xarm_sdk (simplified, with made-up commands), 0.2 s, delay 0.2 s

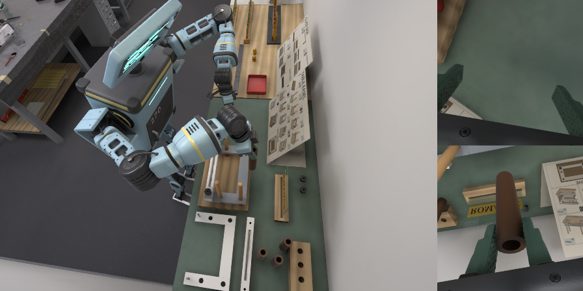R 590 -149 333, 33 9 -94, -27 96 0, 30. L 382 158 133, 14 -22 -97, -50 83 -26, 110. Base. Camera 678 -568 1084, -25 46 -85, 94 34 -9
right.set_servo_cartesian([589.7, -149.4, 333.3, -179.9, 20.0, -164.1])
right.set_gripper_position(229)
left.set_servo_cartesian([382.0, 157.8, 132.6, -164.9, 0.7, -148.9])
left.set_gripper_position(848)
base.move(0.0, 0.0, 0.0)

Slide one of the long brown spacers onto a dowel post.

right.set_servo_cartesian([541.2, -56.1, 391.5, -179.9, 19.6, -154.5])
right.set_gripper_position(0)
left.set_servo_cartesian([381.8, 157.8, 132.8, -164.9, 0.7, -148.9])
base.move(0.0, 0.1, 0.0)
